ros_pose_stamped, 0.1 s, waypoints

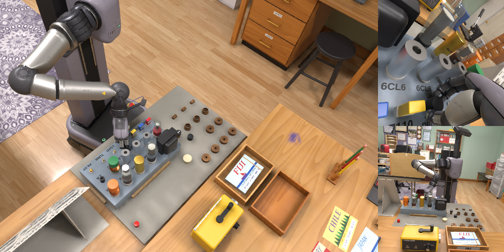R 392 -359 81, 0 0 -100, 50 -86 0, 20, tips 12 22 105, 20 55 105, 5 54 106, -8 34 49. Base. Camera 777 -834 1089, -17 54 -82, 89 44 11
pose: {position: {x: 0.3918, y: -0.3594, z: 0.0810}, orientation: {x: 0.966, y: 0.260, z: -0.001, w: 0.001}}
gripper: {position: 0.0200}
thumb: {thumb_x: 0.0122, thumb_y: 0.0220, thumb_z: 0.1045}
index: {index_x: 0.0202, index_y: 0.0547, index_z: 0.1054}
middle: {middle_x: 0.0045, middle_y: 0.0545, middle_z: 0.1056}
ring: {ring_x: -0.0084, ring_y: 0.0341, ring_z: 0.0495}
base: {forward: 0.0000, left: 0.0000, turn_left: 0.000}

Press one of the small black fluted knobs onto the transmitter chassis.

pose: {position: {x: 0.3910, y: -0.3595, z: 0.0792}, orientation: {x: 0.966, y: 0.260, z: -0.002, w: 0.000}}
gripper: {position: 0.0221}
thumb: {thumb_x: 0.0125, thumb_y: 0.0207, thumb_z: 0.1044}
index: {index_x: 0.0203, index_y: 0.0569, index_z: 0.1054}
middle: {middle_x: 0.0045, middle_y: 0.0566, middle_z: 0.1055}
ring: {ring_x: -0.0084, ring_y: 0.0342, ring_z: 0.0499}
base: {forward: -0.0001, left: 0.0008, turn_left: 0.000}
